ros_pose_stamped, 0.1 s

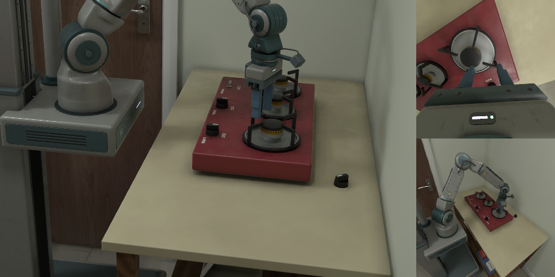R 532 -83 977, 0 0 -100, -37 -93 0, 51. Base. Camera 597 -1652 1627, -11 90 -42, 99 14 3
pose: {position: {x: 0.5319, y: -0.0826, z: 0.9771}, orientation: {x: -0.982, y: 0.188, z: -0.002, w: 0.000}}
gripper: {position: 0.0506}
base: {forward: 0.0000, left: 0.0000, turn_left: 0.000}

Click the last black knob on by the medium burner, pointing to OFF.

pose: {position: {x: 0.5865, y: -0.0971, z: 0.9773}, orientation: {x: -0.966, y: 0.260, z: -0.002, w: 0.000}}
base: {forward: 0.0001, left: 0.0000, turn_left: 0.000}
